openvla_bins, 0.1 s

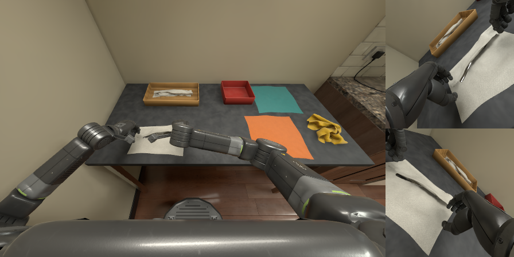R -71 35 647, 0 51 86, -17 -85 50, 36, tips 15 21 124, 21 72 125, 4 72 125, -12 72 121, -28 74 109. L -288 38 643, 0 51 86, -17 85 -50, 36, tips 15 -22 124, 21 -72 126, 4 -72 125, -12 -73 122, -28 -75 109. Base. Head 0 53. Camera 593, 0 -60 -80

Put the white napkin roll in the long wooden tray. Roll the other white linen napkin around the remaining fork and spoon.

128 132 125 125 128 128 95 128 128 128 128 128 128 128 128 128 128 128 128 128 128 128 129 130 126 125 128 128 95 128 128 128 128 128 128 128 128 128 128 128 128 128 128 128 128 128 128 128 128
